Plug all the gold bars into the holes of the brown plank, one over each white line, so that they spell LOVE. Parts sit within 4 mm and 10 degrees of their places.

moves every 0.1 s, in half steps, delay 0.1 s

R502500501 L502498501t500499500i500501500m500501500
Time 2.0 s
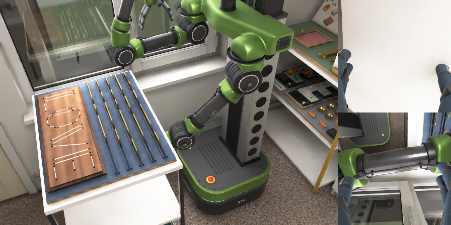C541 R476662589500600501408501461126t500425646i512574647m488574647e436687569 L402817487453588493581546537126t500575645i512426647m488426647e499755500

R502496494501498498500 L502498501501500503500t500491500i500509500m500509500
R503492486504494495500 L501496503504502506500t500488500i500512500m500512500
R509480459514482486500 L500490504511506517500t500489500i500511500m500511500
R518468423526466476500 L500480506519514530500t500489500i500511500m500511500
R535462385542450467500 L504470512522522544500t500489500i500511500m500511500
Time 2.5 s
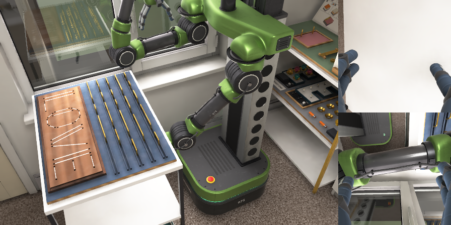C541 R476661587503600503409504458126t500425646i512574647m488574647e438688566 L402817488450587495580548537110t500564646i512437647m488437647e501756500

R552462355554440465500 L512462519520530555500t500489500i500511500m500511500
R573472344559438467500 L523460530511534562500t500489500i500511500m500511500
R590488344563440474500 L531458537501536566500t500489500i500511500m500511500
R603512355563448479500 L540456541490536567500t500489500i500511500m500511500
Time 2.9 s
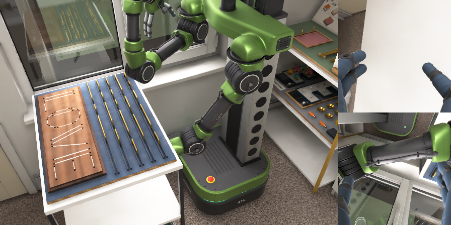C541 R483655567517593532428534439126t500425646i512574647m488574647e461694539 L402812491430570512569564532085t500552646i512450647m488450647e513765499

R610538366565458486500 L550452544484536567500t500489500i500511500m500511500
R603578395558480488500 L562452545479536563500t500489500i500512500m500512500
R586616430548508492500 L575452545474538559500t500488500i500512500m500512500
R573646470532534495500 L586460545470538551500t500488500i500512500m500512500
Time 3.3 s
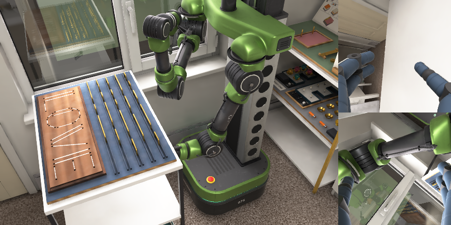C541 R497657547513576563448560439126t500425646i512574647m488574647e492709526 L408805497414545524549585518063t500540646i512461647m488461647e533774503

R566658499517554500500 L595468542468540541500t500487500i500513500m500513500
R568660517505566504500 L604482537463540531500t500494500i500505500m500505500
R571658527497572507500 L611492529457540524500t500491497i500507498m500507498
R571660527492578510500 L614502519451538518500t500495500i500504500m500504500
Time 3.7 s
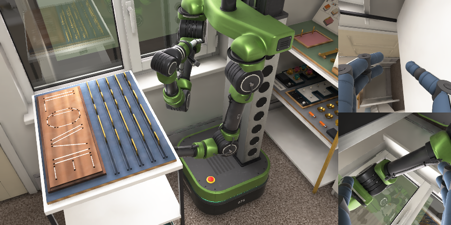C541 R511683542530563572439571464126t500425646i512574647m488574647e496735536 L424798505411525539524597491032t500525646i512476647m488476647e551779508

R569660528489584513500 L615510511446536512500t500491497i500507498m500507498
R559662524489590517500 L611512501443536509500t500484494i500513496m500513496
R549662523492596522500 L606514497442536506500t500497499i500502499m500502499
R535658520499598525500 L598510494441538504500t500492498i500507499m500507499
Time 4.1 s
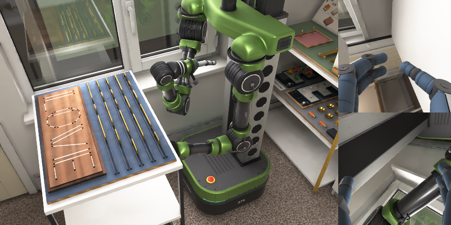C541 R524709545553568551424565493126t500425646i512574647m488574647e496757556 L442799507418531549510591460016t500515643i512483645m488483645e567779513

R521654518505600526500 L593506492442538502500t500509504i500495503m500495503
R502650522518600526500 L585502489442538500500
R486650527533598525500 L581500490446540497500
R475652533548594520500 L581500490447540493500
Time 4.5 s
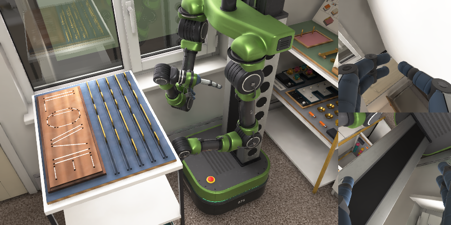C541 R528735547563575520424554537126t500425646i512574647m488574647e503774585 L458801506429546553497573432016t500516644i512483646m488483646e578778517

R469652542561590514500 L583500488449542487500
R468650552566590506500 L588502486451542484500
R471644562570588502500 L592502483455542479500
R476638570570590501500 L597504481456542475500
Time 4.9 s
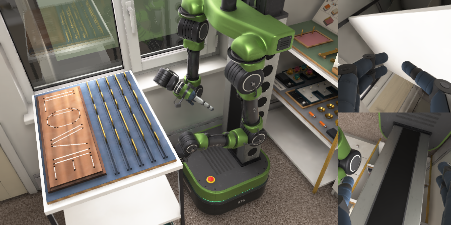C541 R525756552563577510447533578126t500425646i512574647m488574647e519779613 L470801504442563552485554417021t500520645i512481647m488481647e584776520

R481634578570588501500 L601504480459540472500
R489628588568590502500 L606502478461540466500
R495624599568588502500 L609500477465542463500
R508618610570588502500 L609496477468542460500
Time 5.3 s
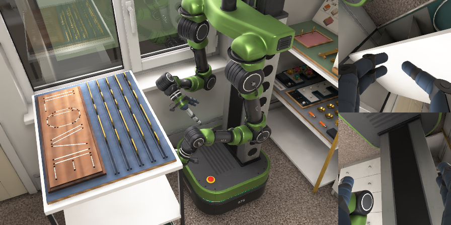C541 R520781565569572506500492600126t500425646i512574647m488574647e540775632 L488802500466583544469535411021t500520645i512481647m488481647e589775522

R520612618572588501500 L611492477471542457500
R536600622572582501500 L606488478476540457500
R547586620568574502500 L602484478479536458500
R548564599557558502500 L581484483485530465500
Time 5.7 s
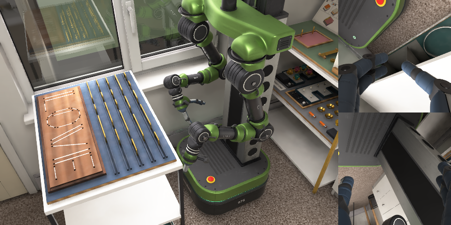C541 R523800583571571499545456578126t500425646i512574647m488574647e565763640 L507802496495594533456528415021t500520645i512481647m488481647e592773524

R538542570540538500500 L555488489493520474500
R521522540523520500500 L530494494497512484500
R510510519 L514498497
L504498500499502497500
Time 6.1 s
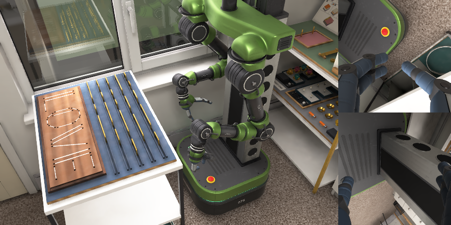C541 R530808596571571499562439549126t500425646i512574647m488574647e580752639 L518800494515595527449531419021t500520645i512481647m488481647e592773524

hold
hold
hold
hold
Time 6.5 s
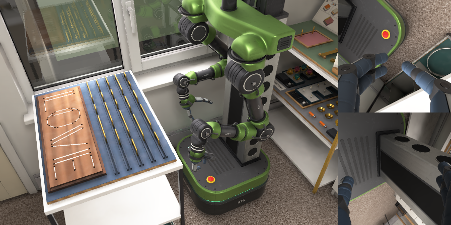C541 R530809597570571500563438548126t500425646i512574647m488574647e581751639 L519799494516595526449531420021t500520645i512481647m488481647e593773524

R498496499 L500498500
R498490499e500490500 L500490500e500490500
R498480499e500480500 L500482500e500482500
R500472500e502468501 L500472500e500470500
R500464500e502462501 L500466500e500462500
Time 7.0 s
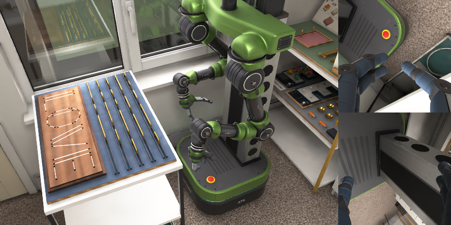C541 R530807597570571500563438548126t500425646i512574647m488574647e580750639 L519798494516595526449531420021t500520645i512481647m488481647e592772524

R500456500e502454501 L500456500e500456500
R500448500e502448501 L500448500e498450499
R500442500e502444501 L500440500e496448499
R500434500e502444501 L500434500e493448497
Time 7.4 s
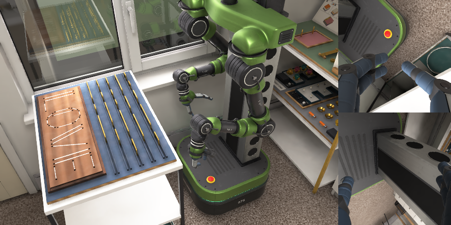C541 R530802597570571499563438548126t500425646i512574647m488574647e581744639 L519793494516595526449531420021t500520645i512481647m488481647e592766524

R500438500e502444501 L498438499e494448498
R500440500e500444500 L498440499e496446499
R500442500e500444500 L498442499e498444499
R500442500e500442500 L500442500e500444500
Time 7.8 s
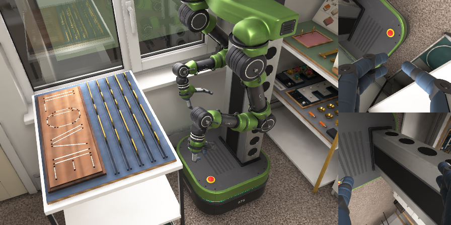C541 R530792597570571499563438548126t500425646i512574647m488574647e581735639 L519783494516595526449531420021t500520645i512481647m488481647e592757523

R500442500e500444500 L500442500e500444500
R500446500e500444500 L500446500e500444500
R500446500e500444500 L500446500e500444500
R498444499e500444500 L500444500e500444500
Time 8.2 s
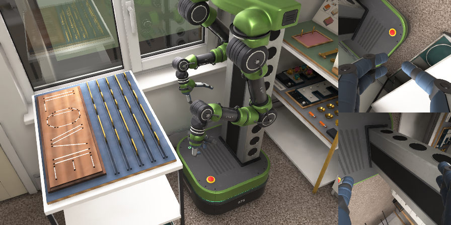C541 R530781597570571499563438548126t500425646i512574647m488574647e581726639 L519772494516595526449531420021t500520645i512481647m488481647e592748523

R498444499e500444500 L500444500e500444500
R498442499e500444500 L500442500e500444500
R500444500e502442501 L500444500e500444500
R500446500e502442501 L500446500e500444500
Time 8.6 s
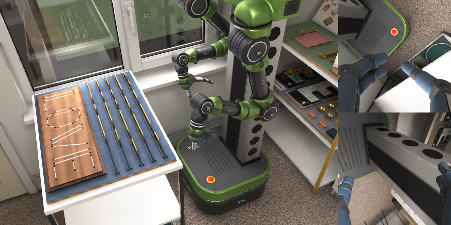C541 R530773597570571499563438548126t500425646i512574647m488574647e581717639 L519764494516595526449531420021t500520645i512481647m488481647e592739523

R500444500e502442501 L500444500e500444500
R500444500e502442501 L500444500e500444500
R500444500e502442501 L500444500e500444500
R500442500e502442501 L500442500e498444499
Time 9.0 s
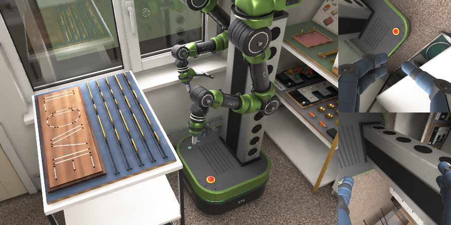C541 R530763597570571499563438548126t500425646i512574647m488574647e581708639 L519754494516595526449531420021t500520645i512481647m488481647e592730523

R500444500e500442500 L500444500e500444500
R500444500e500442500 L500444500e500444500
R500442500e500442500 L500444500e498444499
R500444500e500444500 L500444500e500444500
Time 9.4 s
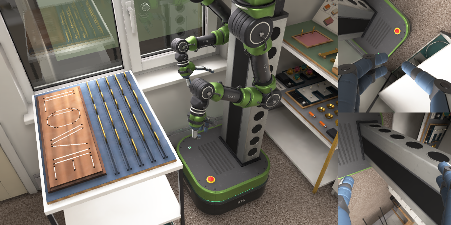C541 R530754597570571499563438548126t500425646i512574647m488574647e581698639 L519745494516595526449531420021t500520645i512481647m488481647e592721523

R500444500e500444500 L500446500e500444500
R500444500e500444500 L500444500e498446499
R500446500e500444500 L500446500e500446500
R498444499e500444500 L500444500e498446499
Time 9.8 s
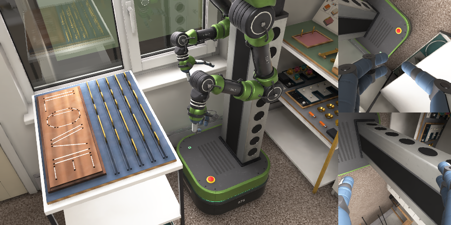C541 R530745597570571499563438548126t500425646i512574647m488574647e581689639 L519736494516595526449531420021t500520645i512481647m488481647e592712524

R498444499e500444500 L500444500e498444499
R498444499e500444500 L500444500e498444499
R500444500e502442501 L500444500e498444499
R500446500e502442501 L500446500e500444500
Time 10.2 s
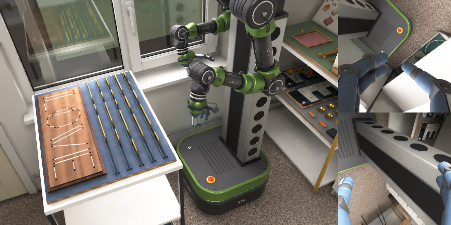C541 R530736597570571499563438548126t500425646i512574647m488574647e581680639 L519727494516595526449531420021t500520645i512481647m488481647e592703523

R500444500e502442501 L500444500e500444500
R500444500e500442500 L500444500e500444500
R500442500e500442500 L498442499e498444499
R500444500e500442500 L498444499e498444499
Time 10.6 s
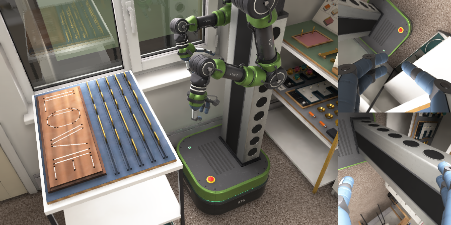C541 R530727597570571499563438548126t500425646i512574647m488574647e581671639 L519718494516595526449531420021t500520645i512481647m488481647e592693524

R500444500e500442500 L500444500e498444499
R500444500e500444500 L500444500e500444500
R500446500e500444500 L500446500e502444501
R500452500e500444500 L500452500e504442501
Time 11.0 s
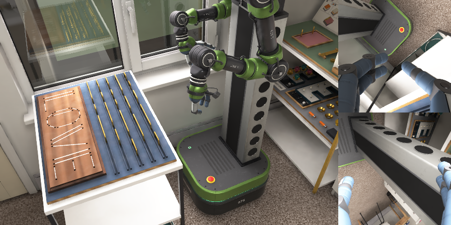C541 R530718597570571499563438548126t500425646i512574647m488574647e581662639 L519709494516595526449531420021t500520645i512481647m488481647e592684523

R500460500e500448500 L500460500e506444502
R498468499e500458500 L500470500e504456501
R498478499e500472500 L500478500e502472501
L500486500
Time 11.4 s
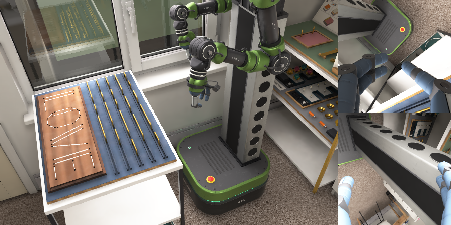C541 R530711597570571499563438548126t500425646i512574647m488574647e581654639 L519702494516595526449531420021t500520645i512481647m488481647e592676524

R500492500
R500496500
hold
hold
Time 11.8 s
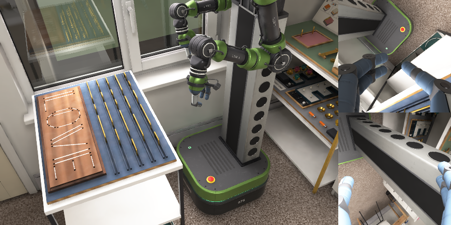C541 R530709597570571499563438548126t500425646i512574647m488574647e580652639 L519700494516595526449531420021t500520645i512481647m488481647e593674524

B500500499
B500502492
B500504479
B500506465
B500508453
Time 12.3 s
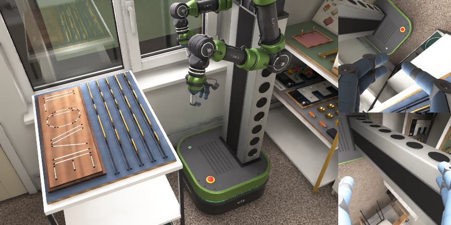C541 R530709597570571498563438547126t500425646i512574647m488574647e582652638 L518700494517595526448531420021t500520645i512481647m488481647e592674522

B500511443
B500512434
B500513428
B501514423
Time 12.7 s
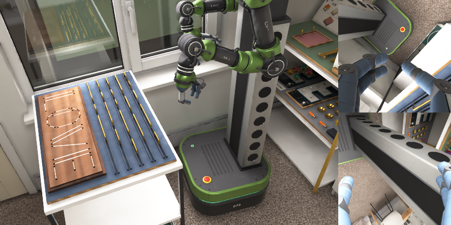C541 R537709597569571487570438535126t500425646i512574647m488574647e594652630 L507700498521595523435531430021t500520645i512481647m488481647e585674514

B501515421
B501514422
B500513425
B500513430
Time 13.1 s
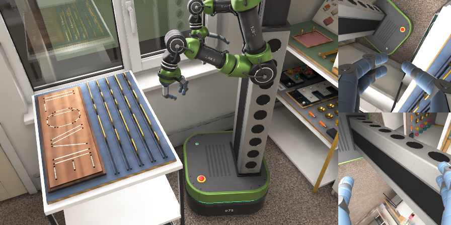C541 R546709596564571471576438519126t500425646i512574647m488574647e609652614 L494700506525595517421531447021t500520645i512481647m488481647e574674504

B500512437
B500510447
B500507458
B500505470
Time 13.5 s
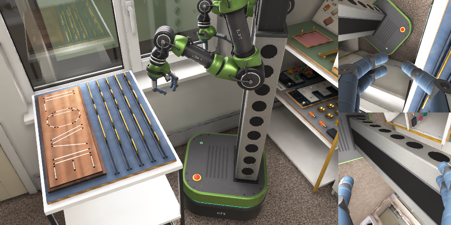C541 R552709593558571460579438504126t500425646i512574647m488574647e618652600 L485700514528595512413531462021t500520645i512481647m488481647e563674498

B500503484
hold
hold
hold
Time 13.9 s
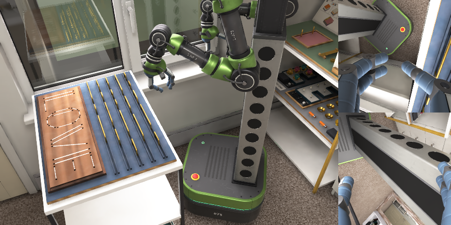C541 R554709592556571457579438500126t500425646i512574647m488574647e620652595 L483700517529595511411531467021t500520645i512481647m488481647e559674496

hold
hold
E508502
E531509
E564519
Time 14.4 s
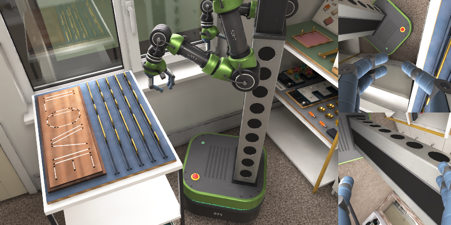C541 R554709592556571457579438500126t500425646i512574647m488574647e620652595 L483700517529595511411531467021t500520645i512481647m488481647e559674496

E599529
E623537
E633539
E625537
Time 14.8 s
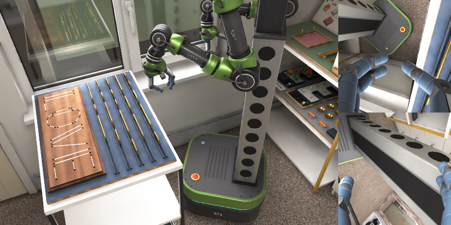C541 R554709592556571457579438500126t500425646i512574647m488574647e620652595 L483700517529595511411531467021t500520645i512481647m488481647e559674496

E601530
E564519
hold
hold
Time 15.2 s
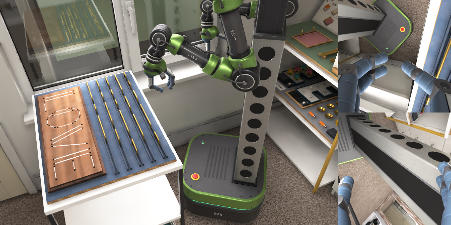C541 R554709592556571457579438500126t500425646i512574647m488574647e620652595 L483700517529595511411531467021t500520645i512481647m488481647e559674496

hold
hold
hold
hold
L492510498497500505500
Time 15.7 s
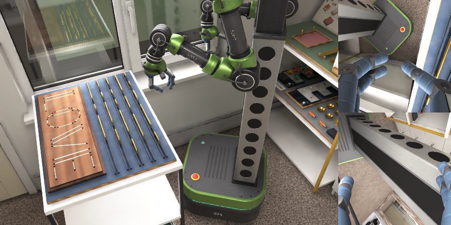C541 R554709592556571457579438500126t500425646i512574647m488574647e620652595 L483700517529595511411531467021t500520645i512481647m488481647e559674496

L480520490494500513500
L453536478488500530500
L423550465481500550500
L403560455477500564500
